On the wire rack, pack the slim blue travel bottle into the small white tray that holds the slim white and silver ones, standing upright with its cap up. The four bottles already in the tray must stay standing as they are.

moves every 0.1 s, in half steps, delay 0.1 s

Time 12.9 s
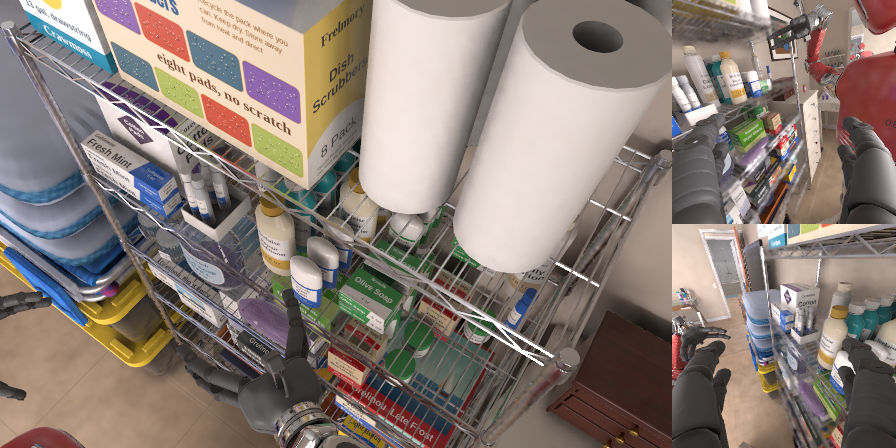C556 R472676321449529581585501553126t518426647i518574647m482574647r482426647e568708268 L381718333600507494493519402126t518574647i518426647m482426647r482574647e314785296

R500540500e499542506 L500540500e501546504
R500538500e499542506 L500538497e499544506
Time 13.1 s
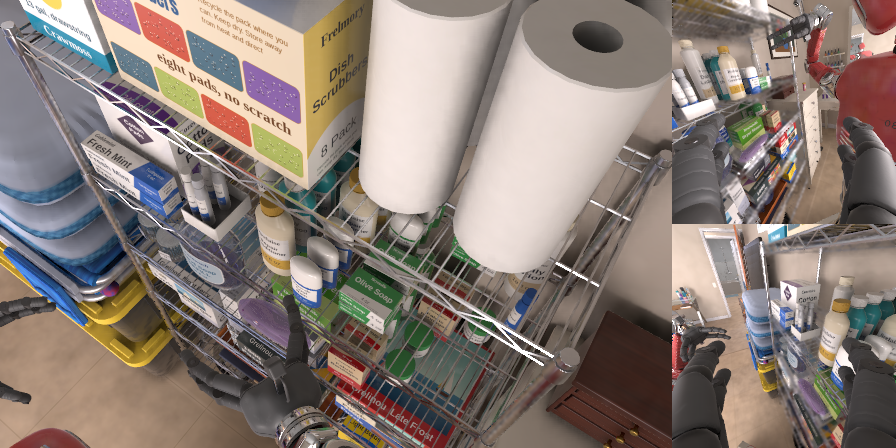C556 R472680322449529581585501553126t518426647i518574647m482574647r482426647e568713268 L381723333600507494493519402126t518574647i518426647m482426647r482574647e314790296

R500542497e499544508 L500540497e498546504
R499540498e499544508 L499540498e498546504
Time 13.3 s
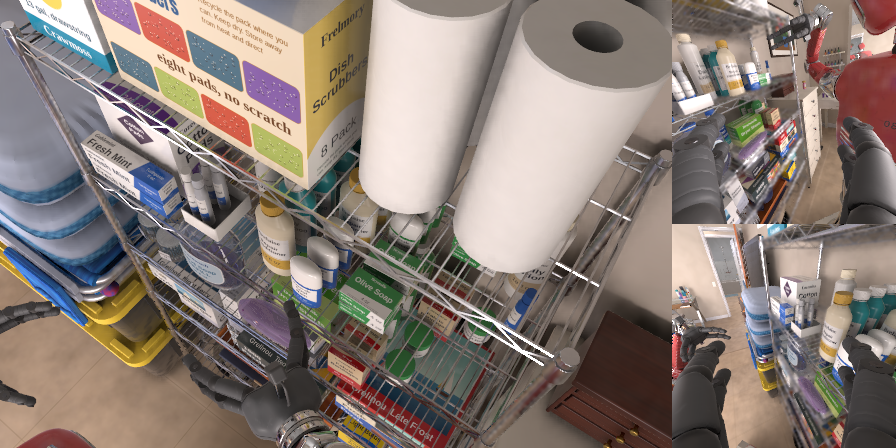C556 R472684322449529581585501553126t518426647i518574647m482574647r482426647e568715269 L381726333600507494493519402126t518574647i518426647m482426647r482574647e314792297

R499540498e499544508 L500540500e499546506
R502538499e498544507 L500538500e499546506
